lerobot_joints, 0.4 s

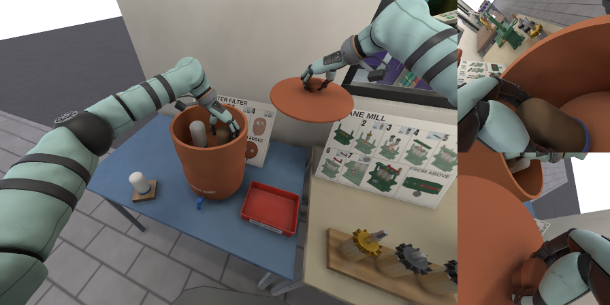R joints 96 51 -60 56 129 -78 -44, 692 -179 418, 43 -7 -90, 15 99 0, 23, tips 14 20 104, 18 56 105, 3 54 105. L joints 88 41 -62 61 147 -98 -39, 576 91 293, 1 1 -100, 26 97 1, 57, tips 13 -4 104, 18 -74 105, 3 -74 105. Torso joints 230. Base. Head 8 38. Camera 156 11 655, 68 10 -72, 13 -99 -2
{"right_j1.pos": 96.0, "right_j2.pos": 50.6, "right_j3.pos": -59.8, "right_j4.pos": 55.7, "right_j5.pos": 128.6, "right_j6.pos": -78.0, "right_j7.pos": -43.5, "right_grip.pos": 28, "right_thumb_x.pos": 13.6, "right_thumb_y.pos": 19.7, "right_thumb_z.pos": 104.2, "right_index_x.pos": 17.8, "right_index_y.pos": 55.9, "right_index_z.pos": 105.2, "right_middle_x.pos": 3.3, "right_middle_y.pos": 54.0, "right_middle_z.pos": 105.0, "left_j1.pos": 87.5, "left_j2.pos": 41.1, "left_j3.pos": -62.1, "left_j4.pos": 61.0, "left_j5.pos": 147.4, "left_j6.pos": -97.8, "left_j7.pos": -39.3, "left_grip.pos": 71, "left_thumb_x.pos": 12.6, "left_thumb_y.pos": -4.2, "left_thumb_z.pos": 104.4, "left_index_x.pos": 17.5, "left_index_y.pos": -73.9, "left_index_z.pos": 105.4, "left_middle_x.pos": 3.5, "left_middle_y.pos": -74.4, "left_middle_z.pos": 105.5, "t1.pos": 230.3, "forward.pos": 0.0, "left.pos": 0.0, "turn_left.pos": 0.0, "pan.pos": 7.5, "tilt.pos": 37.9}

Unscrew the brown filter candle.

{"right_j1.pos": 96.5, "right_j2.pos": 51.0, "right_j3.pos": -59.8, "right_j4.pos": 56.4, "right_j5.pos": 128.8, "right_j6.pos": -78.3, "right_j7.pos": -42.8, "right_grip.pos": 9, "right_thumb_x.pos": 14.6, "right_thumb_y.pos": 40.6, "right_thumb_z.pos": 98.3, "right_index_x.pos": 16.8, "right_index_y.pos": 38.2, "right_index_z.pos": 99.2, "right_middle_x.pos": 3.9, "right_middle_y.pos": 47.5, "right_middle_z.pos": 102.1, "left_j1.pos": 94.1, "left_j2.pos": 22.5, "left_j3.pos": -55.2, "left_j4.pos": 27.5, "left_j5.pos": 163.2, "left_j6.pos": -141.5, "left_j7.pos": -52.7, "left_grip.pos": 65, "left_thumb_x.pos": 12.6, "left_thumb_y.pos": -8.2, "left_thumb_z.pos": 104.4, "left_index_x.pos": 17.5, "left_index_y.pos": -70.4, "left_index_z.pos": 105.4, "left_middle_x.pos": 3.5, "left_middle_y.pos": -70.9, "left_middle_z.pos": 105.5, "t1.pos": 228.8, "forward.pos": 0.1, "left.pos": -0.2, "turn_left.pos": 0.0, "pan.pos": 7.7, "tilt.pos": 37.9}
